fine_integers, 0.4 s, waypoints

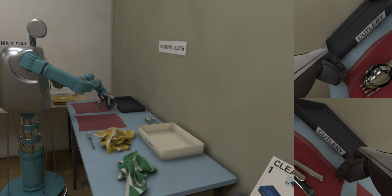R 575 -30 22, 0 0 -100, 100 0 0, 0, tips 15 40 125, 21 49 125, 5 49 125. L 568 215 20, 0 0 -100, -100 0 0, 0, tips 15 -48 121, 20 -55 125, 4 -49 122. Base. Camera 160 -1744 551, 38 89 -24, 92 -38 5
57472,-2967,2212,-22205,-22195,8,0,1480,4037,12494,2147,4940,12536,507,4886,12491,56811,21511,2028,22247,-22176,-18,0,1474,-4833,12057,2000,-5501,12465,420,-4885,12229,0,0,0

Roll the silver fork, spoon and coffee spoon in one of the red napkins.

56996,-2978,3244,-22209,-22184,16,0,1813,6895,11157,1860,2988,11550,502,4060,12036,56379,21506,3201,22244,-22165,-33,0,1791,-6252,11369,1967,-4036,11829,438,-4692,12138,-32,-24,-4
